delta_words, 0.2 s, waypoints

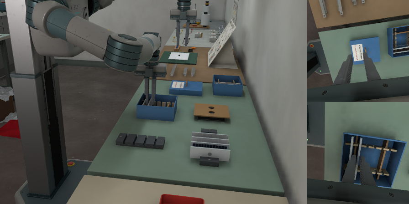R -6 503 1247, 0 100 0, 99 0 -16, 13. L 152 319 1597, 0 100 -1, 99 0 -15, 30. Base. Camera 557, 1 38 93, 100 -2 0

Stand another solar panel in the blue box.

R right 15 up 37 near 19 cw 6 L near 1 B500500500
